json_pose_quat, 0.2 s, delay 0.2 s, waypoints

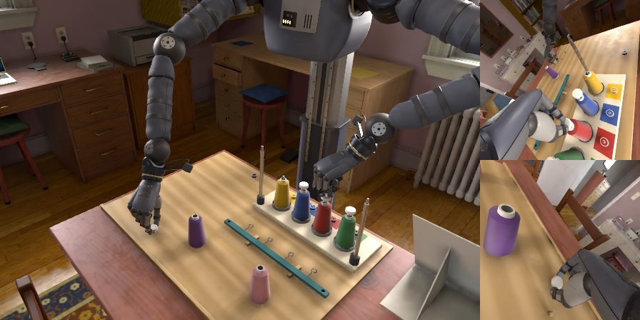R 607 -135 31, 0 0 -100, 92 40 0, 11, tips 15 28 124, 15 63 125, 6 45 62, -10 43 56, -22 42 51. L 303 238 163, 0 0 -100, -69 73 0, 0, tips 14 -33 126, 17 -53 126, 7 -43 74, -10 -41 66, -21 -39 59. Base. Camera 1048 582 746, -65 -56 -52, -65 76 -1
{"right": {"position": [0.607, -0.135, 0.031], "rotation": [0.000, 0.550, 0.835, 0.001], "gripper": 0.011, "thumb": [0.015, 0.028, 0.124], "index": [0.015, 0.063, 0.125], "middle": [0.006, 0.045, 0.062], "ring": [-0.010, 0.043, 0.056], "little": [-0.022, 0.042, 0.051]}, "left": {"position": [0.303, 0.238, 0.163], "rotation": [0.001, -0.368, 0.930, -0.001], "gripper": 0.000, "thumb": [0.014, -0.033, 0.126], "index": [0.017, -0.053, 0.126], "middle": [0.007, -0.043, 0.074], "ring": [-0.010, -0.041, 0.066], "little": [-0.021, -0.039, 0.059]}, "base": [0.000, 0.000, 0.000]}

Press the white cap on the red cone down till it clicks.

{"right": {"position": [0.609, -0.135, 0.031], "rotation": [-0.001, 0.550, 0.835, 0.000], "gripper": 0.000, "thumb": [0.016, 0.042, 0.121], "index": [0.017, 0.049, 0.121], "ring": [-0.011, 0.044, 0.055], "little": [-0.021, 0.041, 0.051]}, "left": {"position": [0.302, 0.239, 0.180], "rotation": [0.000, -0.373, 0.928, -0.001], "thumb": [0.015, -0.036, 0.124], "index": [0.016, -0.059, 0.125], "middle": [0.006, -0.043, 0.075], "little": [-0.021, -0.039, 0.060]}}
